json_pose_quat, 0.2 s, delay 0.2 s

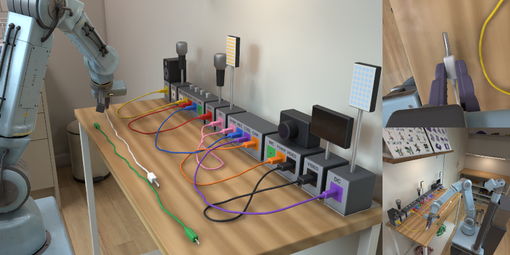R 374 330 841, 4 50 -86, 100 -8 1, 13. Base. Camera 90 -912 1211, 42 84 -34, 90 -44 -1
{"arm": {"position": [0.374, 0.330, 0.841], "rotation": [0.176, -0.707, -0.656, -0.194], "gripper": 0.013}, "base": [0.000, 0.000, 0.000]}

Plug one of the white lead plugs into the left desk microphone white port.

{"arm": {"position": [0.426, 0.338, 0.867], "rotation": [0.134, -0.825, -0.502, -0.224], "gripper": 0.000}}
